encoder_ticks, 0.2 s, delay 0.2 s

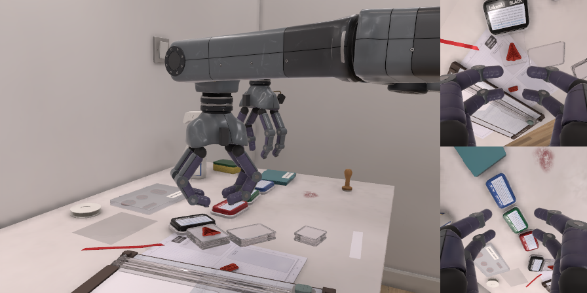R joints 93 11 -84 57 89 -97 -108, 785 -42 136, 0 0 -100, -90 45 0, 76, tips 22 -48 176, 22 47 176, -22 47 176, -22 -47 176. L joints 101 47 -104 63 -80 88 -121, 731 325 93, 0 0 -100, -72 -69 0, 36, tips 22 29 156, 22 -26 154, -22 -26 154, -22 25 155. Torso joints 457. Camera 420 934 331, 44 -88 -18, -89 -45 2
3107,2176,1092,2693,3061,939,819,76,22,-48,176,22,47,176,-22,47,176,-22,-47,176,3195,2579,862,2760,1133,3047,667,36,22,29,156,22,-26,154,-22,-26,154,-22,25,155,457

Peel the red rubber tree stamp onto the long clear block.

3088,2093,1085,2586,3040,967,659,76,22,-49,176,22,47,176,-22,47,176,-22,-47,176,3174,2572,864,2747,1128,3032,565,40,22,29,156,22,-30,156,-22,-30,156,-22,30,156,457
